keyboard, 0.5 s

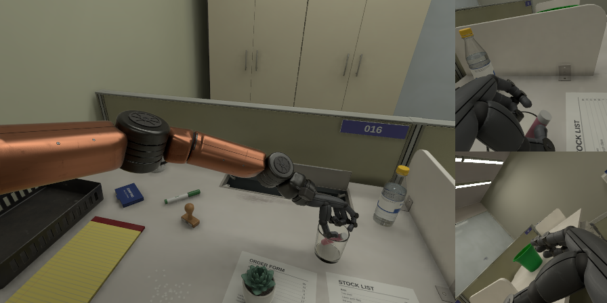R 134 266 -94, 34 -14 93, 93 -11 -36, 81, tips 13 -10 103, 18 89 104, 3 90 105, -11 90 102. L 268 429 409, 30 77 -57, -93 11 -35, 17, tips 14 -19 91, 14 -60 91, 6 -36 60, -8 -34 53. Camera 523, 0 47 88, 100 -1 0

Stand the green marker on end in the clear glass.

L> a3 r16 s2 e1 z4 thumb -1 3 -1 index -1 -3 0
